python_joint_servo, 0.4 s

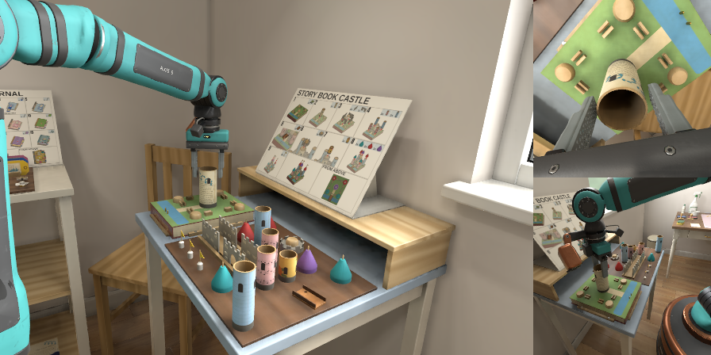R joints -46 -1 106 0 75 -31, 459 417 132, 0 0 -100, -97 23 0, 59. Camera 335 -547 415, 28 91 -29, 96 -28 4
arm.servo_j([-0.807, -0.021, 1.852, 0.003, 1.308, -0.534])
arm.gripper.move(0.059)

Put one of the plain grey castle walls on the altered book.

arm.servo_j([-0.805, -0.028, 1.820, 0.003, 1.348, -0.545])
